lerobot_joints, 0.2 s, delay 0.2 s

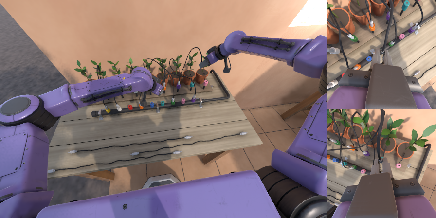R joints 133 42 29 78 -27 -44 -15, 681 -325 248, 52 27 -81, 50 -87 3, 12. L joints 93 22 84 94 -91 -64 52, 575 -59 183, 44 -39 -81, -69 -72 -3, 12. Torso joints 773. Base. Camera 121 -11 658, 57 -9 -82, -15 -99 0
{"right_j1.pos": 132.8, "right_j2.pos": 42.4, "right_j3.pos": 29.2, "right_j4.pos": 78.0, "right_j5.pos": -27.3, "right_j6.pos": -44.1, "right_j7.pos": -14.7, "right_grip.pos": 13, "left_j1.pos": 93.1, "left_j2.pos": 22.4, "left_j3.pos": 83.8, "left_j4.pos": 94.0, "left_j5.pos": -91.4, "left_j6.pos": -63.6, "left_j7.pos": 52.2, "left_grip.pos": 13, "t1.pos": 772.7, "forward.pos": 0.0, "left.pos": 0.0, "turn_left.pos": 0.0}

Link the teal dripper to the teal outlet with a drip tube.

{"right_j1.pos": 118.9, "right_j2.pos": 42.3, "right_j3.pos": 32.3, "right_j4.pos": 76.8, "right_j5.pos": -29.5, "right_j6.pos": -27.8, "right_j7.pos": -21.7, "right_grip.pos": 0, "left_j1.pos": 85.8, "left_j2.pos": 20.6, "left_j3.pos": 80.1, "left_j4.pos": 91.3, "left_j5.pos": -106.6, "left_j6.pos": -53.6, "left_j7.pos": 56.9, "left_grip.pos": 0, "t1.pos": 772.8, "forward.pos": 0.0, "left.pos": 0.0, "turn_left.pos": 0.0}
